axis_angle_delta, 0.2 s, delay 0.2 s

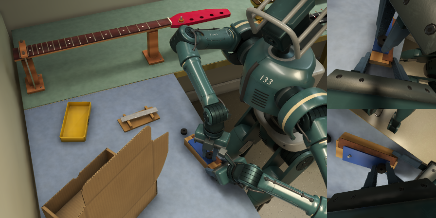R 344 130 60, 1 0 -100, -71 70 -1, 24. L 328 160 23, 12 -74 -66, -98 -21 6, 58. Base. Camera 772 829 1116, -24 -66 -72, -94 35 -1

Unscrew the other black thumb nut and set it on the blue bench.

right position: 0.0 -0.1 -0.1; rotation: 0.00 0.01 1.00 51.2; gripper: 2.1
left position: 0.0 0.1 -0.3; rotation: 0.81 -0.58 0.04 0.6; gripper: 5.4
base: 0.0 0.0 0.0
